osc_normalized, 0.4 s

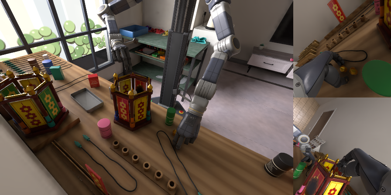R 576 -26 1012, 47 58 -66, 53 42 74, 0, tips 15 43 124, 24 51 126, 6 53 125, -10 40 61, -21 39 55. L 663 287 794, 0 0 -100, -100 8 0, 45, tips 15 -18 124, 23 -76 125, 6 -79 125, -10 -40 62, -22 -40 56. Base. Camera 1040 301 1307, -69 -34 -64, -47 88 4

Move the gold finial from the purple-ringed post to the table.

[0.000, 0.000, 0.000, 0.000, 0.000, 0.000, 1.00, 0.000, 0.000, 0.000, 0.000, 0.000, 0.000, 0.000, 0.000, 0.000, 0.000, 0.003, -0.006, 0.000, 0.000, 0.000, 0.000, 0.000, 0.000, 0.000, 0.000, 0.000, 0.23, 0.003, -0.069, -0.005, 0.000, 0.037, -0.004, 0.000, 0.016, 0.000, 0.001, -0.001, 0.011, 0.006, 0.010, 0.012, 0.000, 0.000, 0.000]
